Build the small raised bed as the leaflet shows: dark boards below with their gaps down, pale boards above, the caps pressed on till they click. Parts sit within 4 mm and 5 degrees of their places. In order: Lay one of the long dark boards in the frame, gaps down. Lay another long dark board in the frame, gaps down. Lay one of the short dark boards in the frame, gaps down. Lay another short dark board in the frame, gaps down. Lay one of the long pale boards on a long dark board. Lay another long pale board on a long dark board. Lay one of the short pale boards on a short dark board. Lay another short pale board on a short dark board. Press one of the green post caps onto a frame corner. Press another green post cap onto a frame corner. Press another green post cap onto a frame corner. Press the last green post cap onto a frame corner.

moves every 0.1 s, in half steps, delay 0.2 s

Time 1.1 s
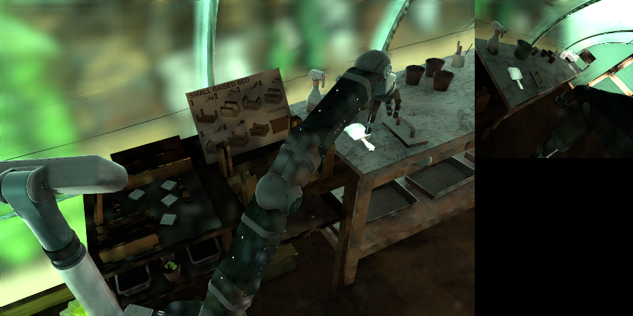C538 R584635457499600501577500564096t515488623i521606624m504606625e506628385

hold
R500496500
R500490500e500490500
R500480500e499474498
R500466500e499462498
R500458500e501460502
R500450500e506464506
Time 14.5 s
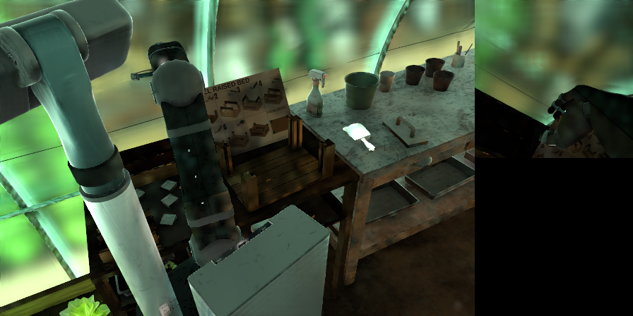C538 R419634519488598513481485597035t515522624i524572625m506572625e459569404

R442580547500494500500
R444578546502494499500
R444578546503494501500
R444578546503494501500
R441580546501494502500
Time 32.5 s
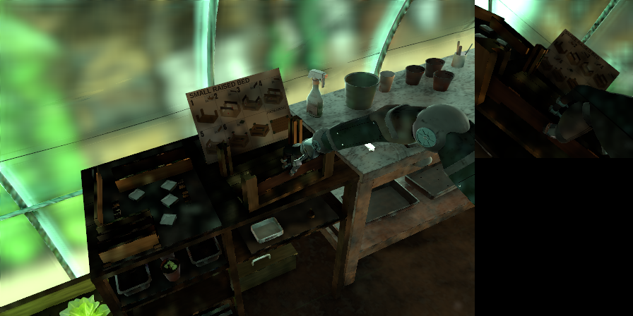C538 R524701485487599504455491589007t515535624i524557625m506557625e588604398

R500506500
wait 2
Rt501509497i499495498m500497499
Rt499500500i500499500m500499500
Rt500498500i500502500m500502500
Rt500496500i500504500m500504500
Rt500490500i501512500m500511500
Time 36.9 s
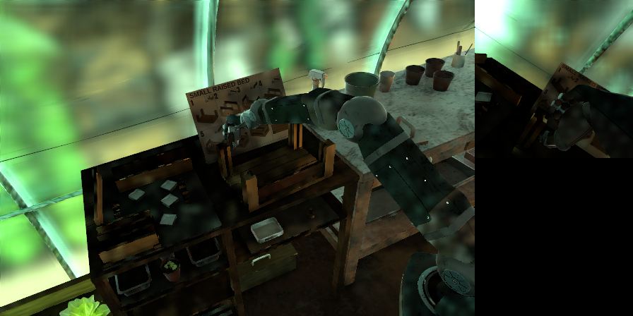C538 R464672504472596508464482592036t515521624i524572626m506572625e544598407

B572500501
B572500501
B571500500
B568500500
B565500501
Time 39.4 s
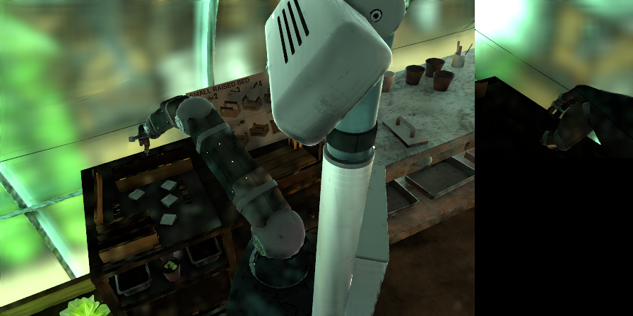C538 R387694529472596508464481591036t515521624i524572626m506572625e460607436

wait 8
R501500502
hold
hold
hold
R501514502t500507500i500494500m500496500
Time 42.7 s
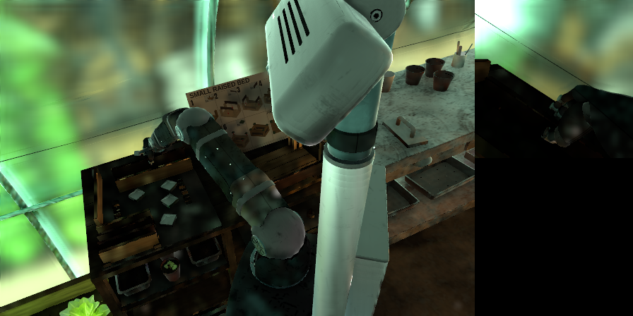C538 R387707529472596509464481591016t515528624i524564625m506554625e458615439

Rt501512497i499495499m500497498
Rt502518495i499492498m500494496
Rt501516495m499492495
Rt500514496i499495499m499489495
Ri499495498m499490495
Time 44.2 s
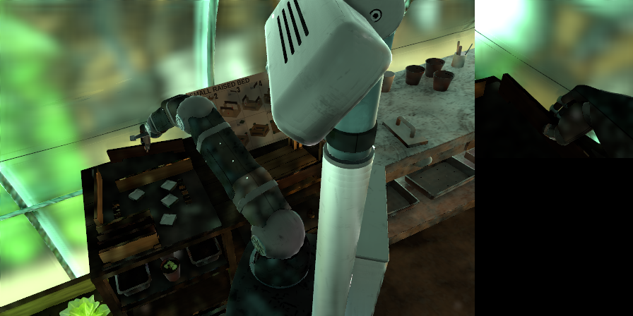C538 R390686528472596508465482592007t517533624i523558624m506553625e463601434

R569438467493508497500t497514496i500496499
R573440467492508498500
R572442465491508496500
R571446466491508496500
R559456473493508497500
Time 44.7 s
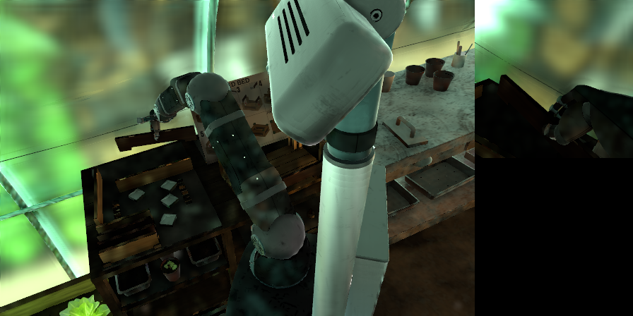C538 R409668518475597504473489596007t516533624i523558624m506553625e474583423

R544468480494506499500
R524484490496504498500
R510494496
hold
hold
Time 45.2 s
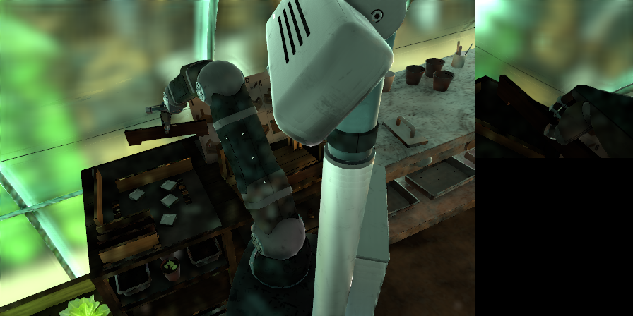C538 R417662515476597502476492597007t516533624i523558624m506553625e480577417

hold
R500500500
hold
Rt497515495m500491496
hold
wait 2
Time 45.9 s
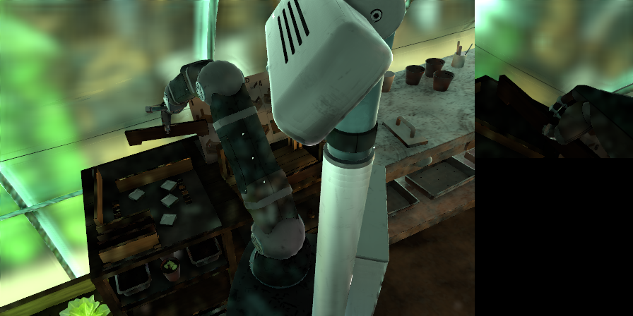C538 R417662515476597502476492597008t515533624i523557624m507553625e480577417

B496500506
B488500516
B479499527
R502496496 B471499537
R501498497500500500500 B464499545
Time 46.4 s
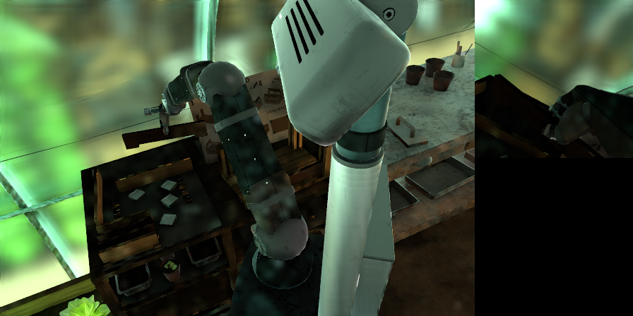C538 R415662509476597500472493596008t515533624i523557624m507554626e482577414

B457498553
R502498499 B451497562
B446497569
Ri500498499m498490494 B443496572
R500500500 B439496577
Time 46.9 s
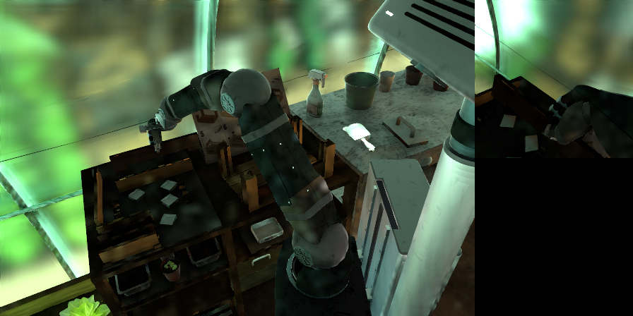C538 R412662480476597495453493588008t515533624i523557624m507554626e497577401

R499498498 B436495579
B435495581
R500498500 B436495581
R498502501500500500500 B437495578
B438495576
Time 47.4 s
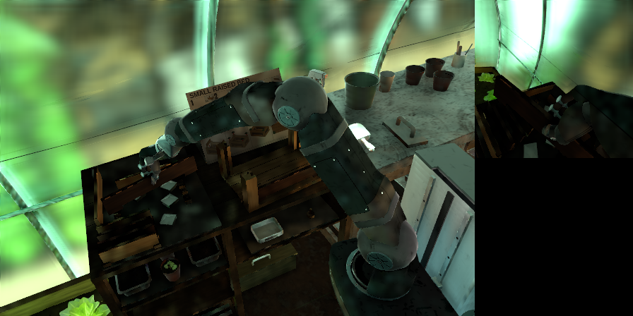C538 R418662438479597489429493570008t515533624i523557624m506553625e522577389

B441496573
R500498500 B445496568
B450497563
B455497556
R500500500 B462498547
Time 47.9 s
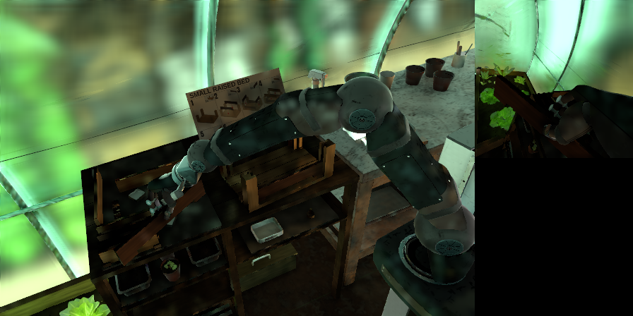C538 R435662402483597483412492547008t515533624i523557624m506554625e547577384

R498500501 B469498538
B476499529
B484499519
R500500500 B492499509
R498500501 B494499498
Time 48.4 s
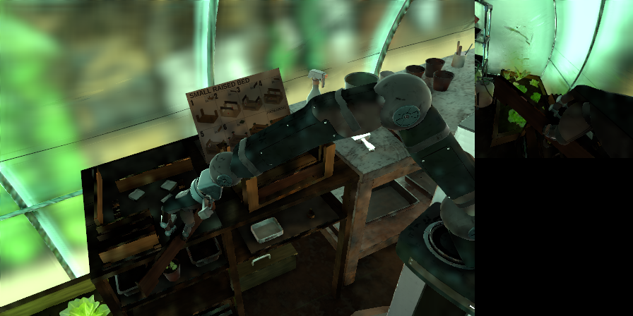C538 R445662390485597481407492536008t515533624i523557624m506554625e560577385

B487499485
B475500468
R507496507 B464501450
B455502437
R501498502 B448503429
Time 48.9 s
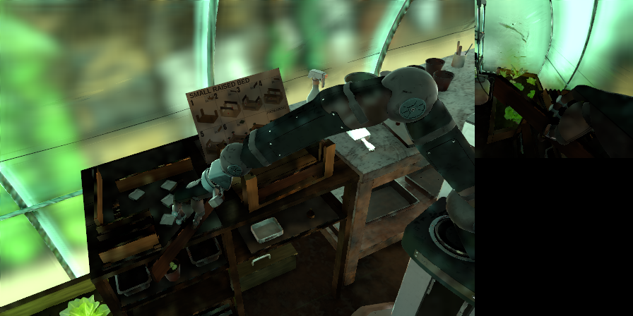C538 R454662410484597483410493543008t515533624i523557624m506554625e569577396

B444504423
R504498502 B443504422
B445504427
R499500498500500500500 B450503434
B458503444
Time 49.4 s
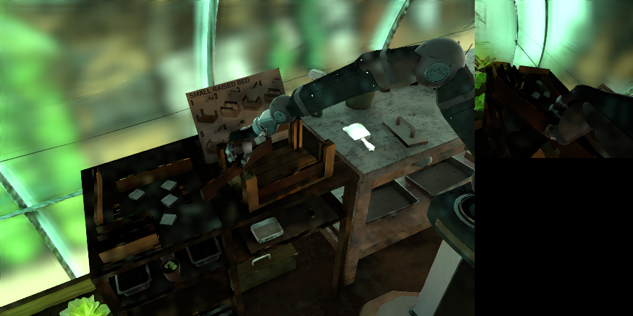C538 R489662468479597487424493565008t515533624i523557624m506554625e597577424

R499498498 B469502457
B480501473
R497500495
R497500495
R496502498
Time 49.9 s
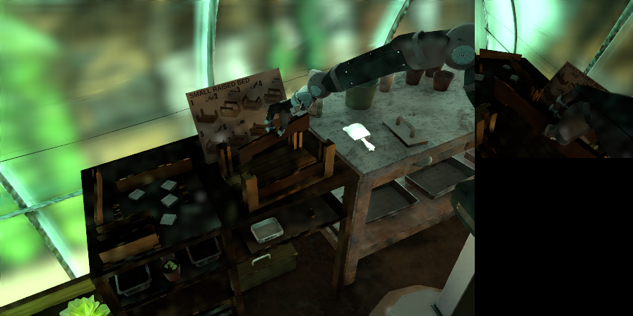C538 R513662493478597490434493575008t515533624i523557624m506554625e613577435

hold
hold
hold
R499500503
R494500518
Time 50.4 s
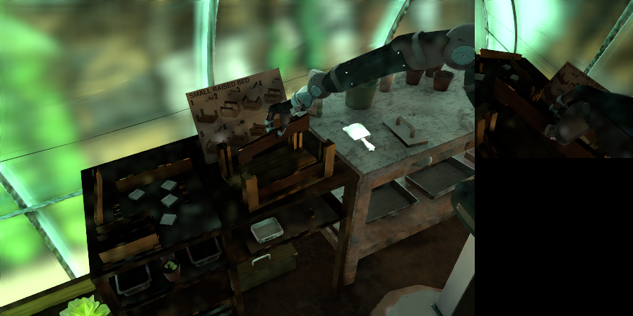C538 R512662492478597490434493574008t515533624i523557624m506554625e613577435

R490500537503502501500
R482502563505504504500
R476502583508506505500t499515495
R475504593507506503500
R474506596507506503500
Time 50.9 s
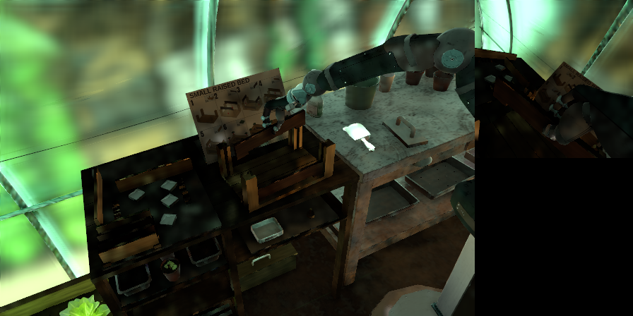C538 R507662507476597494436489576008t515533624i523557624m506554625e609582441

R476510595508506505500
R477516589508504505500
R483520564507502503500
R491522539504502502500
R498514515
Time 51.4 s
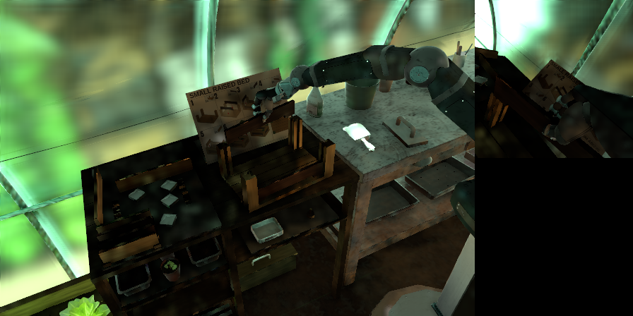C538 R502666527474597500439484578008t515533624i523558624m506553625e601596453

hold
R500500500501500502500
hold
hold
hold
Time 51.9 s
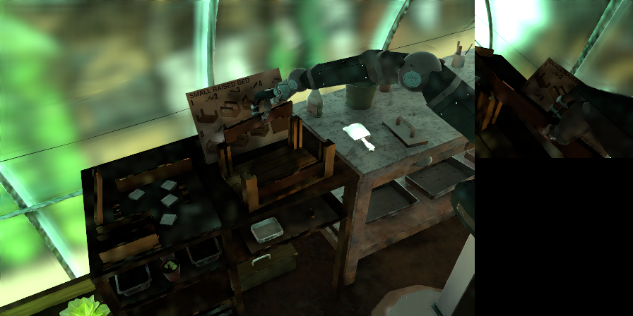C538 R501668529473596501440482578008t515533624i523557624m506553625e600598454

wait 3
R502500499
hold
R503498501
hold
hold
R500500500497502499500
R500504500496504500500
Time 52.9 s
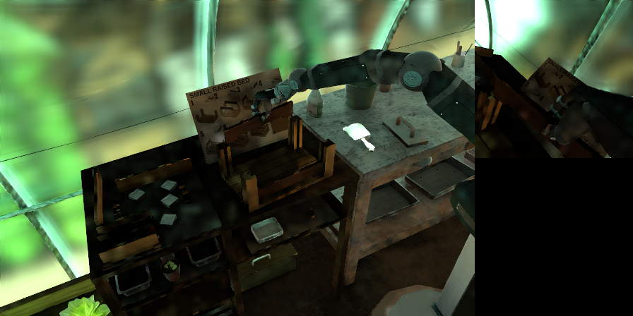C538 R501668529473596501440482578008t515533624i523557624m506554625e600598454

R503506501494504501500
R503506501493506500500
R503508501
R501514502497502499500
R500516500
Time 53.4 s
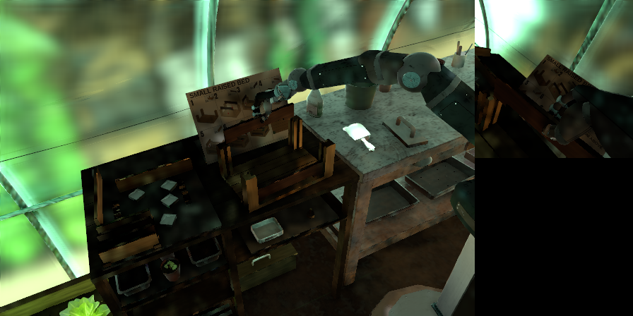C538 R502670529473596497443486581008t515533624i523557624m506554625e600599454

R499516498
R499516498
R500516500
R500512500
hold
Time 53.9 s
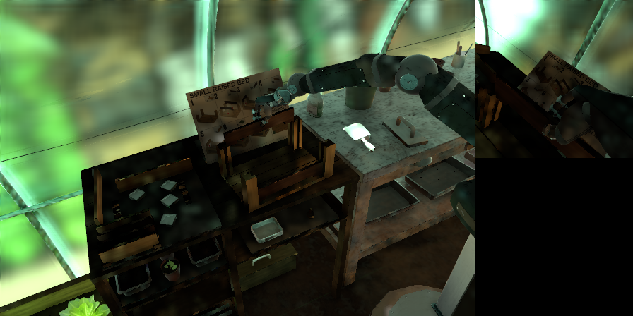C538 R501675529473596497444487581008t515533624i524557624m506553625e599601455

hold
hold
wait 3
R502488499
R502476499
R500468500
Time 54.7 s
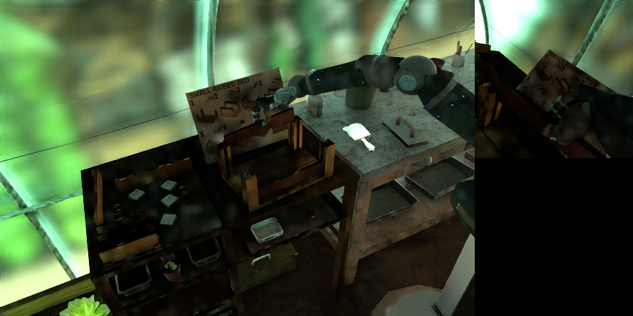C538 R502674529473596497443487581008t515533624i524558624m506553625e599601455

R500468500
R500470500
R500474500
R500484500
hold
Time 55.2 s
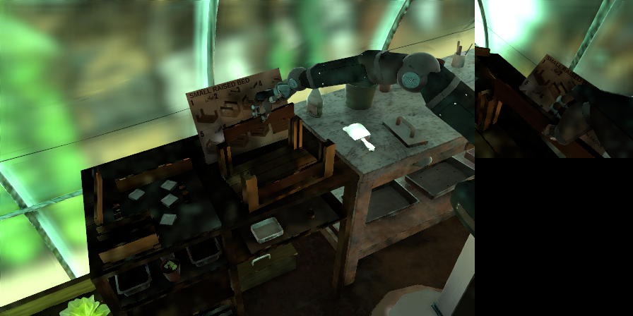C538 R502667529473596497444487581008t515533624i524558624m506553625e600599454

hold
hold
hold
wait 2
R501506497501500502500
R501516497502500503500
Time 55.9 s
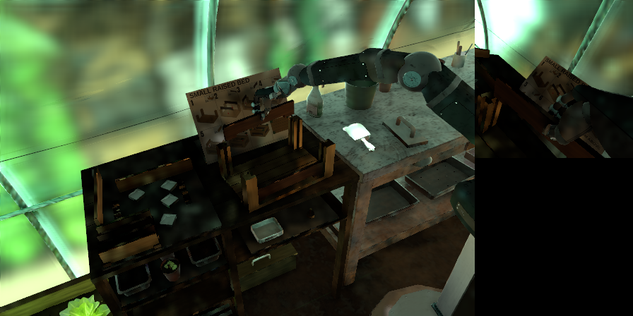C538 R502666529473596497444487581008t515533624i524558624m506553625e600598454

R501518497504500502500
R499518498
R499516498501500502500
R499516498
R500516500
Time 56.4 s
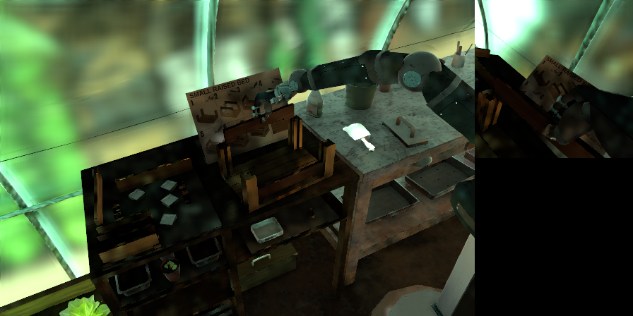C538 R501671529471596499444484581008t515533624i524558624m506553625e600599454

R500516500
R500516500
R500514500t500515494m499490495
R502508499
hold
